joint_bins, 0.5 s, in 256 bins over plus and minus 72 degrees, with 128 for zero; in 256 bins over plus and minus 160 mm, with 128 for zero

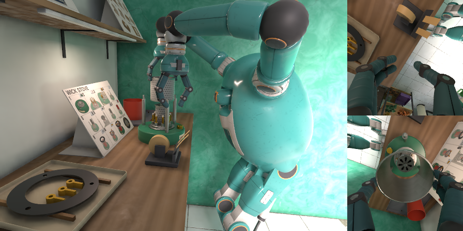R joints 140 59 -92 103 123 -89 54, 428 -91 306, 0 -2 -100, 96 28 0, 109, tips 0 -64 146, 12 62 147, -12 62 147. L joints 128 93 -88 119 -66 92 -112, 402 287 257, 1 0 -100, -96 -27 -1, 35, tips 0 27 145, 12 -25 146, -12 -25 147. Torso joints 434. Base. Camera 454 979 386, -8 -97 -24, -100 7 4

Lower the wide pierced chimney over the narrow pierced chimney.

118 128 121 141 116 145 134 190 128 128 128 128 128 128 128 128 128 128 128 128 128 128 128 128 71 128 128 128 128 128 128 128 128 128 127 128 128 128
